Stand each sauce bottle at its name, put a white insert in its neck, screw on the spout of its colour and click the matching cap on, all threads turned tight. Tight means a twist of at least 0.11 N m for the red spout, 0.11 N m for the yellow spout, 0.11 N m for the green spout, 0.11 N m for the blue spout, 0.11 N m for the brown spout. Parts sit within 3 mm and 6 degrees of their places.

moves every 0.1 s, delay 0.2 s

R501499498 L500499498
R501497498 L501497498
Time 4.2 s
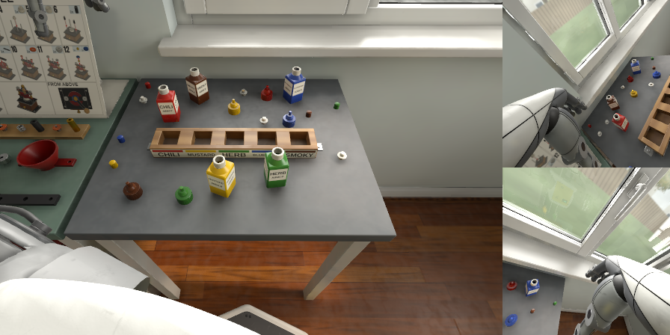C551 R554530377500600500540500592104t509490633i525612635m507613635r489613631e602517297 L421542371500600500460500408104t509510633i525388635m507387635r489387631e361548302 E524551

R500493499e498495501 L501493499e500493500
R500487499e498489501 L501487499e500487500
R500482498e499483501 L500481498e500482500
R501477498e499479501 L500477498e500478500
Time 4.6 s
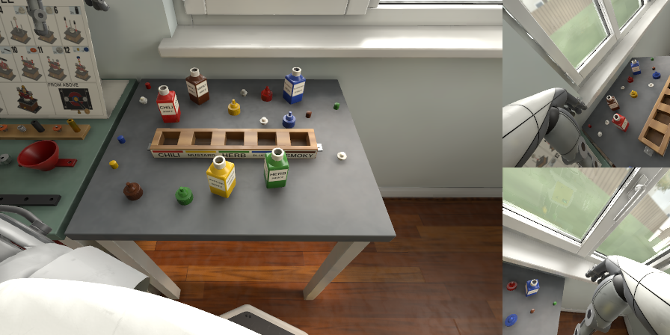C551 R554529377500600500540500592104t509490633i525612635m507613635r489613631e602517297 L421542371500600500460500408104t509510633i525388635m507387635r489387631e361548302 E524551

R501472498e498476501 L500472498e500474501
R501471498e497475501 L501471499e501472501
R500474498e497477501 L501473499e500474501
R501477499e498479501 L501477499e500477500
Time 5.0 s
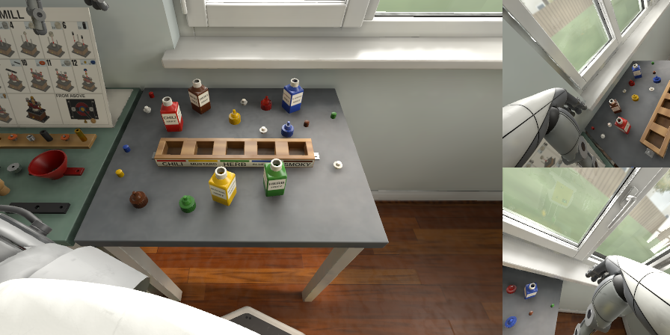C551 R554528377500600500540500592104t509490633i525612635m507613635r489613631e602516297 L421541371500600500460500408104t509510633i525388635m507387635r489387631e361547302 E524551

R501478499e498479501 L500477498e500478500
R501479499e499480501 L500478498e500479500
R500478498e499479501 L500478498e500478500
R500477498e499478501 L501477498e500477500
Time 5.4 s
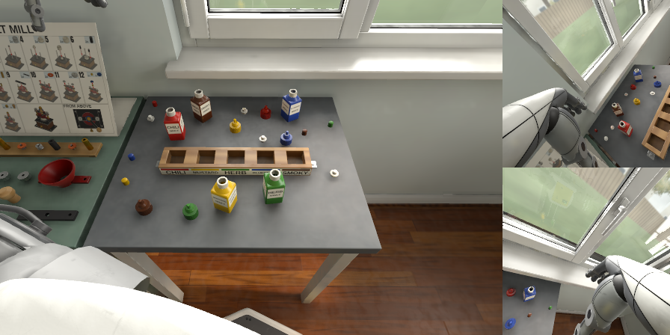C551 R554528377500600500540500592104t509490633i525612635m507613635r489613631e602516296 L421540371500600500460500408104t509510633i525388635m507387635r489387631e361546302 E524551

R500476498e498478501 L501476498e500476500
R501478498e499480501 L501478498e500478500
R501477498e498479501 L500477499e500477501
R501478498e499480501 L500478499e500479501
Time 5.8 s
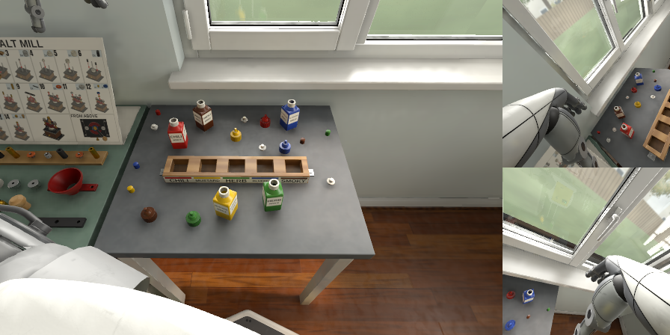C551 R554528377500600500540500592104t509490633i525612635m507613635r489613631e602516297 L421541371500600500460500408104t509510633i525388635m507387635r489387631e361547302 E524551

R501478498e498479501 L501478498e500478500
R500479499e498480501 L501479498e500479500
R501479499e498480501 L501478498e500479500
R500479498e499481501 L500479498e500480501
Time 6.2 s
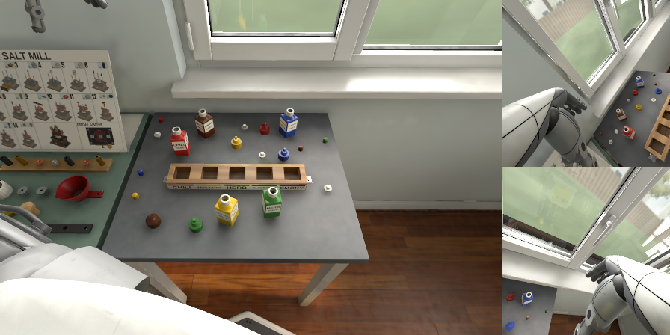C551 R554528377500600500540500592104t509490633i525612635m507613635r489613631e602516296 L421541371500600500460500408104t509510633i525388635m507387635r489387631e361547302 E524551

R501480498e499481501 L500479498e500479500
R501483498e500483501 L501482498e500482500
R501488498e500487501 L501487499e500486500
hold
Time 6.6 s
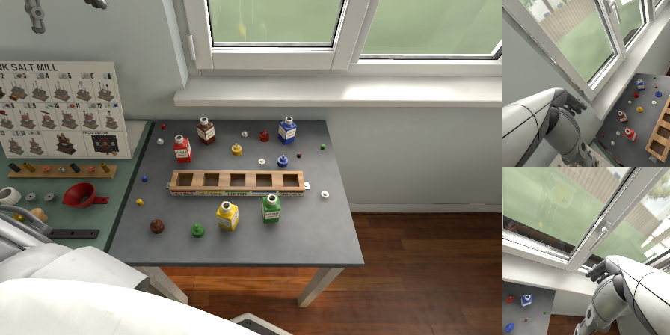C551 R554529377500600500540500592104t509490633i525612635m507613635r489613631e602516296 L421541371500600500460500408104t509510633i525388635m507387635r489387631e361547302 E524551

hold
hold
hold
hold
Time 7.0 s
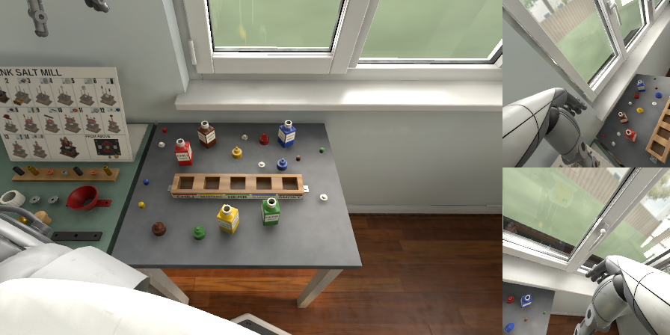C551 R554530377500600500540500592104t509490633i525612635m507613635r489613631e602517296 L421542371500600500460500408104t509510633i525388635m507387635r489387631e361548302 E524551

hold
B499504508
B496511522
L498499498 B493520539
B490528553
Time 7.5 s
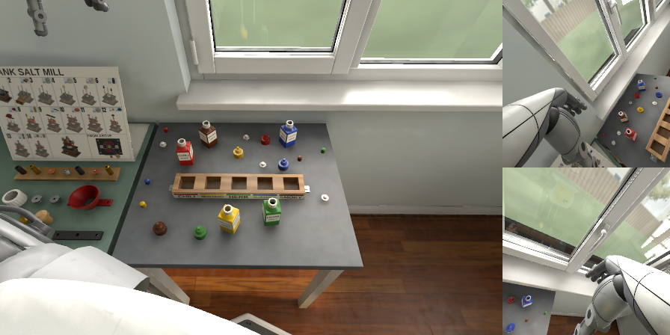C551 R554530377499600500540500592104t509490633i525612635m507613635r489613631e600517296 L420542371499600500460500408104t509510633i525388635m507387635r489387631e359548302 E524551

B487534564
R496498499 B485537571
B485537573
B486535570
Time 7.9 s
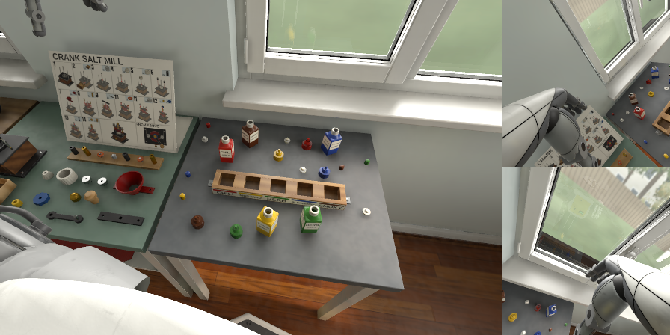C552 R554530377500600500540500592104t509490633i525612635m507613635r489613631e602517296 L420542371500600500460500408104t509510633i525388635m507387635r489387631e361549301 E524551

B488531562
B490526551
B494518536
B497509519
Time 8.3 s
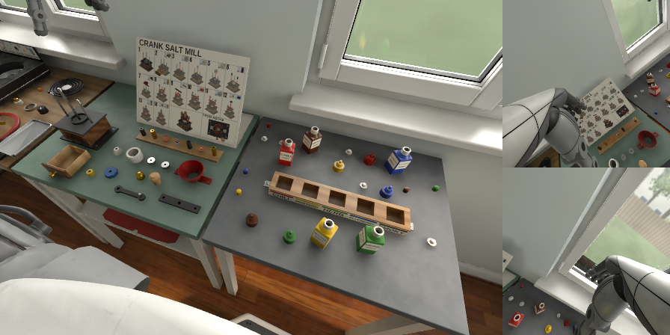C551 R555529377500600500540500592104t509490633i525612635m507613635r489613631e604517296 L421542371500600500460500408104t509510633i525388635m507387635r489387631e362548302 E524551

hold
hold
hold
hold
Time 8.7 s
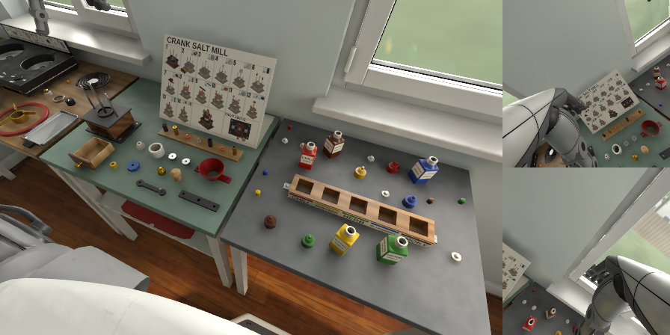C551 R555530377500600500540500592104t509490633i525612635m507613635r489613631e603517296 L421542371500600500460500408104t509510633i525388635m507387635r489387631e361547302 E524551

hold
hold
hold
hold
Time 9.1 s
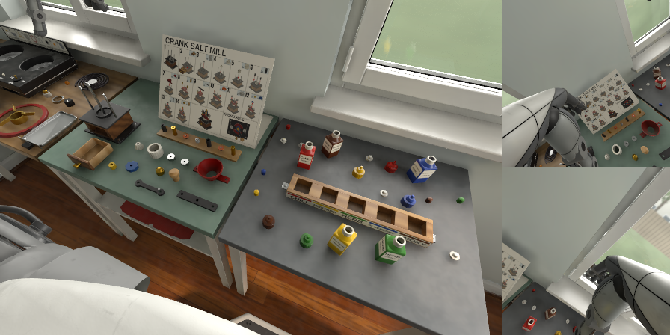C551 R554529377500600500540500592104t509490633i525612635m507613635r489613631e603517296 L421542371500600500460500408104t509510633i525388635m507387635r489387631e361548302 E524551

R502499498 E496500
L500499498 E477500
E446499
E412499
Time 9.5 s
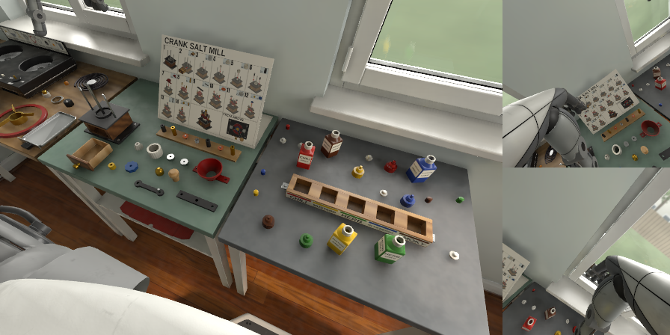C551 R551529378500600500538500592104t509490633i525612635m507613635r489613631e601517298 L418542370500600500462500408104t509510633i525388635m507387635r489387631e359548299 E522551

E390499
E385499
E402499
E434499
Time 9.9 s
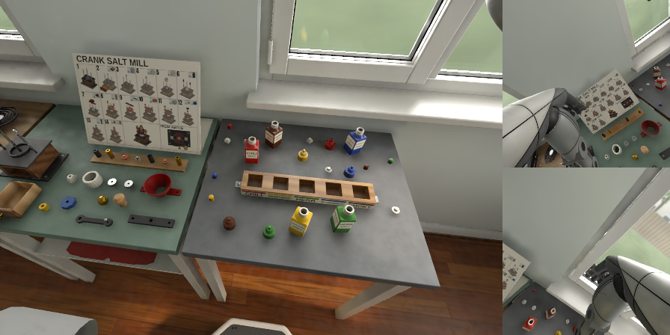C551 R492529387500600500500500600104t509490633i525612635m507613635r489613631e568517332 L371542328500600500500500400104t509510633i525388635m507387635r489387631e344548241 E500551

hold
hold
hold
hold
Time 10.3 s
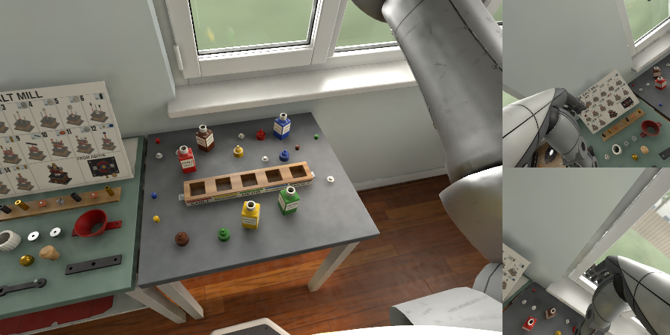C551 R457530381500600500478500598104t509490633i525612635m507613635r489613631e544517345 L353542297500600500522500402104t509510633i525388635m507387635r489387631e346548206 E487551

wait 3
Rr500499500
Rr499481501
Ri501500500r499449488
Rr500434456
Rr501453446
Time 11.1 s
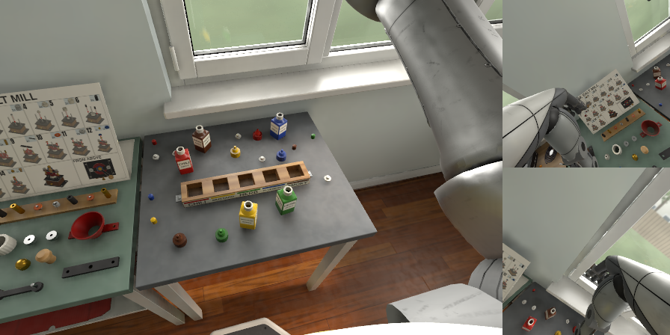C551 R456530381500600500478500597104t509490633i525612635m507613635r488601632e543517345 L353542296500600500522500403104t509510633i525388635m507387635r489387631e346548205 E487551

Rr502482458
hold
Rr501499493
R501501499t500503501i500498501m500499500r500501495
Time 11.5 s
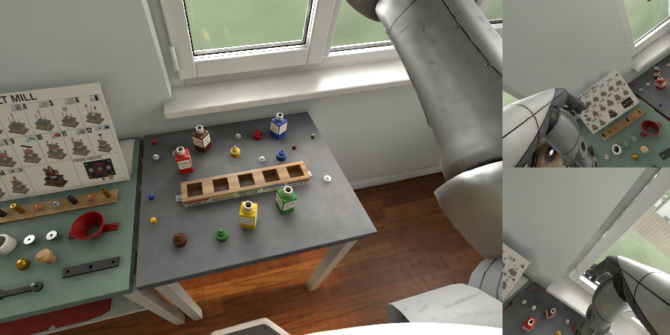C551 R456530381500600500478500597104t509490633i526612635m507613635r489543577e543517345 L353542296500600500522500403104t509510633i525388635m507387635r489387631e346548205 E487551

R500513499t501507501i500495501m500495500
R498529499500499500500t502510501i500491501m500492500
R496543499t502510500i500492499m500490500
R495550499500499500500t501509499i500497498m500489500
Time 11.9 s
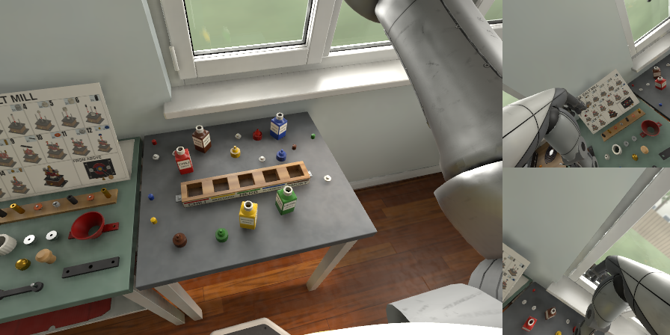C551 R456533381500600500477500597097t509495634i526606637m506610635r489543571e543520346 L353542296500600500522500403104t509510633i525388635m507387635r489387631e346548205 E487551

R494553499t501509500m500489500
R494554499500499500500t502509500i500497499m500489500e501531504
R494554499500498501500t501505500i500493500m500489500
R495553499t501503500i500490500m500495500
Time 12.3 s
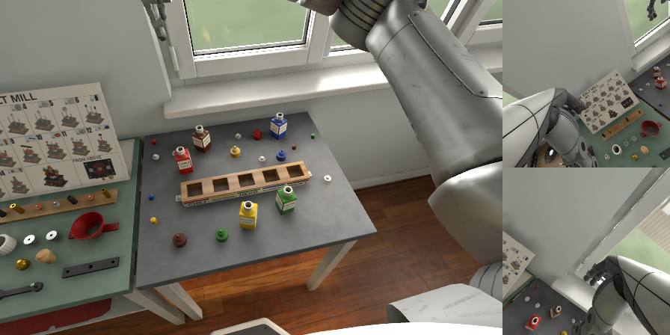C551 R453554381501600500476500597075t511507634i525600635m506596635r489544571e544533348 L353542296500600500522500403104t509510633i525388635m507387635r489387631e346548205 E487551

R495553499t501503500i500490500m500496500
R495553499500499500500t501504500i500496500
R494553499500498500500t499500500m500499500e496531499
R494553500t500508500i500497500m500495499r500500499e496529498
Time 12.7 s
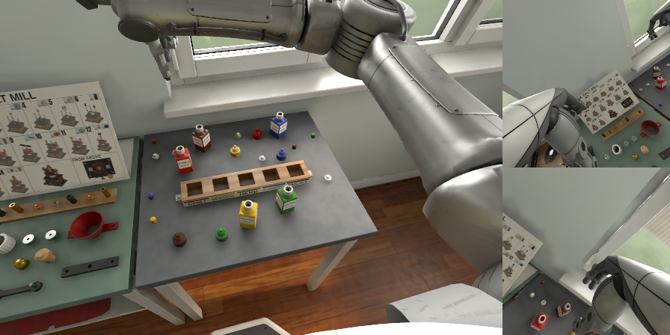C551 R450575381500600500475500597060t512512634i525589635m506588635r489544571e545546349 L353541296500600500522500403104t509510633i525388635m507387635r489387631e346548205 E487551

R495553500500499501500t500501500i500499500m500499500r500499500e497529497
R496554499t500504500i500498500m500498500r500499500
R496553499500499501500t500498500m500502501r500500501
R497554499
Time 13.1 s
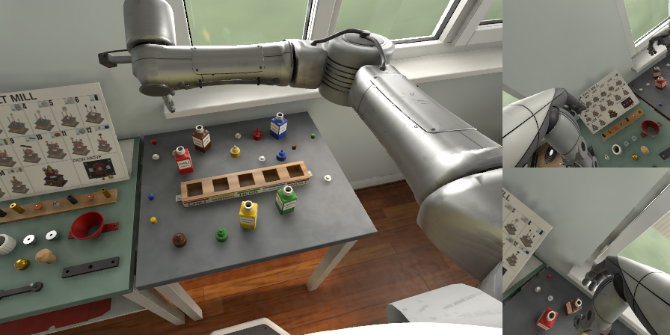C551 R447598381500600500473501596054t513517634i525587636m506585635r489543571e544559348 L353542296500600500522500403104t509510633i525388635m507387635r489387631e346548205 E487551

R498553499501499500500
R499552499e496528492
R500544499e496522493
R501533499
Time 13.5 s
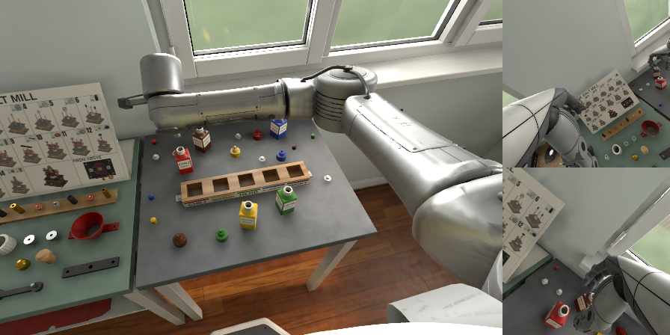C551 R446620381500600500471500596055t513515634i525587636m506586636r489543572e542572345 L353542296500600500522500403104t509510633i525388635m507387635r489387631e346548205 E487551

R501519499500500501500
hold
hold
hold
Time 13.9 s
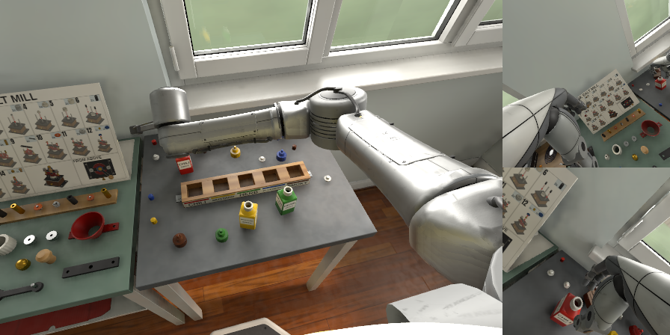C551 R445633381500600500471500596055t513515634i525587636m506586636r489543572e542577343 L353542296500600500522500403104t509510633i525388635m507387635r489387631e346548205 E487551

hold
hold
R502497499
hold
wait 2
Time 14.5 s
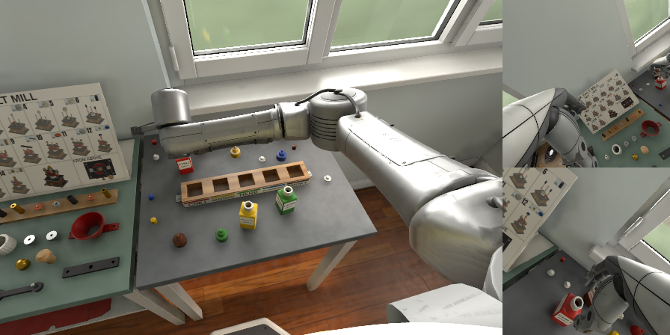C551 R445632381500600500471500596055t513515634i525587636m506586636r489543572e543577343 L353542296500600500522500403104t509510633i525388635m507387635r489387631e346548205 E487551

R500509499
R499520499
R500527499
R501526499
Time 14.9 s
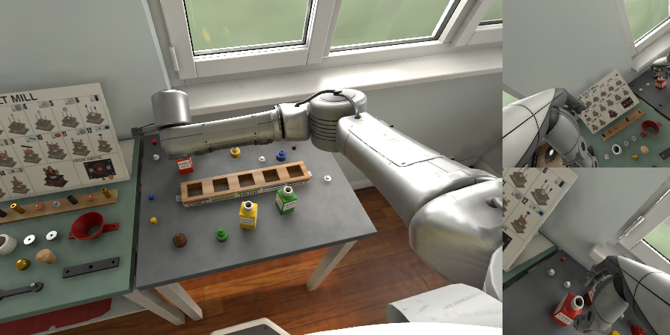C551 R445636381500600500471500596055t513515634i525587636m506586636r489543572e542579343 L353542296500600500522500403104t509510633i525388635m507387635r489387631e346548205 E487551

R502523499e495512495
R501519499t500502500i500498500m500498500e495508496
R501513499t500503500i500499500m500498499
R501507499t501510499i500496500m500495499r500500498
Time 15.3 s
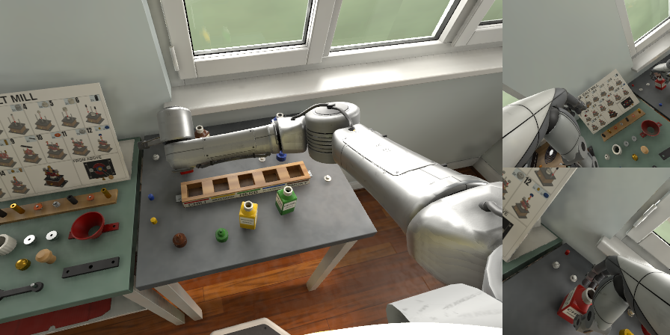C551 R445646381500600500471500596055t513515634i525586636m506586636r489543572e541584340 L353542296500600500522500403104t509510633i525388635m507387635r489387631e346548205 E487551

Rt500501500i500499500m500499500r500500499
Rt500507499i500496499m500496499r500500499
Rt500499500i500498500m500499500r500500501
Rt500503500i500495500m500496500
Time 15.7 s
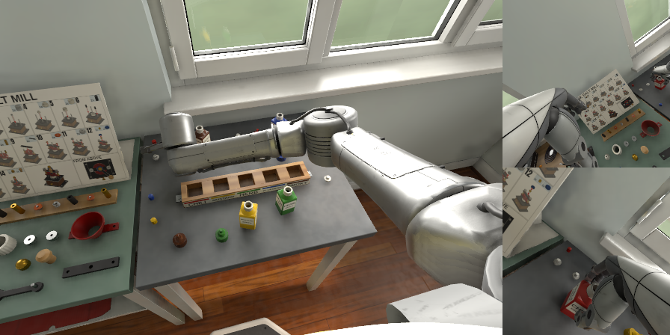C551 R445648381500600500471500596044t514522634i525582635m506582635r489543571e541585340 L353542296500600500522500403104t509510633i525388635m507387635r489387631e346548205 E487551

Rt500498501m500496501
Ri500495500
Rt500503500i500499500m500499500
Rt501514497i500496499m500497498r500500498
Rt502522495i499493498m500494497r500500497
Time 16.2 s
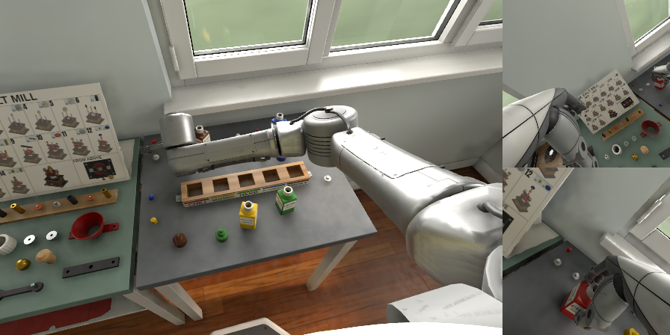C551 R445648381500600500471500596043t513520634i525578635m506578636r489543571e541585340 L353542296500600500522500403104t509510633i525388635m507387635r489387631e346548205 E487551

Rt502522495i499490498m500492497r500500497
Rt501520495i499488498m500489497r500500497
Rt501520496r500500497
Rt501520496r500500497
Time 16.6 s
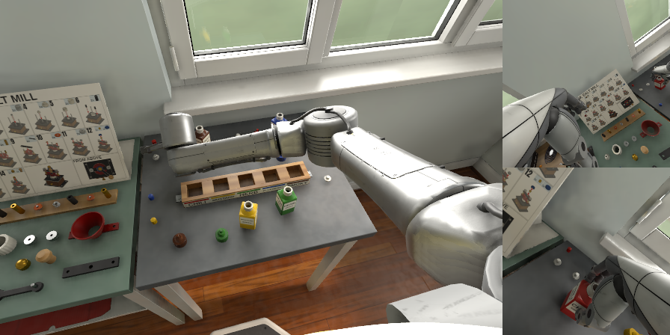C551 R445648381500600500471500596038t514524634i526579635m507579635r489543568e541585340 L353542296500600500522500403104t509510633i525388635m507387635r489387631e346548205 E487551

Rt501520495r500500497
Rt502521495m500491498r500501497
R501497499t502521495r500501497
R503486495t502521495r500501497
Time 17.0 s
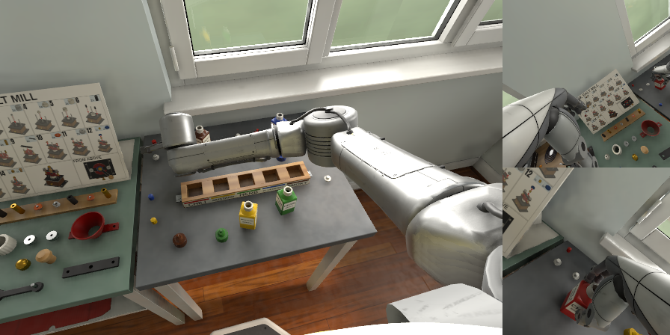C551 R445648381500600500471500596038t514524634i526578635m507578635r489544564e541585340 L353542296500600500522500403104t509510633i525388635m507387635r489387631e346548205 E487551

R506474489500501500500t502521495r500501498
R513471474500502500500t502521495
R521475458500503500500t502521495m499490497r500502499e519497504
R525479449500504499500t502521495e520500502
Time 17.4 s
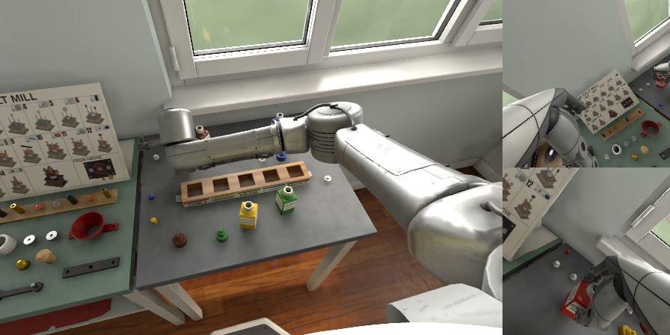C551 R447641376499600500472500596038t514524634i526578635m507578635r489545561e544583341 L353543296500600500522500403104t509510633i525388635m507387635r489387631e346548205 E487551

R525482449500504499500t502521495e516501501
R519491459499503499500t502521495
R514501472t502521495
R508503486t502521495
